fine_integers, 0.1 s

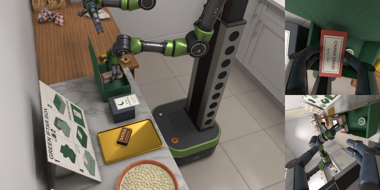R 549 -166 1119, -6 90 -44, -17 -44 -88, 71, tips 0 -45 145, 12 44 146, -12 43 146. L 554 32 938, 24 4 -97, 16 -99 0, 49, tips 0 32 145, 12 -33 147, -12 -34 147. Base. Camera 753 1055 1837, -24 -65 -72, -94 35 0
54876,-16593,111930,-20213,1322,1732,7138,0,-4492,14527,1151,4362,14637,-1151,4349,14637,55404,3180,93815,-30864,-2511,-3755,4856,0,3220,14475,1152,-3340,14658,-1151,-3353,14656,0,0,0

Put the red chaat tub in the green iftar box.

54909,-16615,111908,-20211,1323,1735,7183,0,-4518,14527,1151,4380,14622,-1151,4385,14638,55360,3102,92647,-30858,-2533,-3744,3406,0,1685,14114,1152,-1924,14376,-1151,-2037,14384,-19,-5,-4
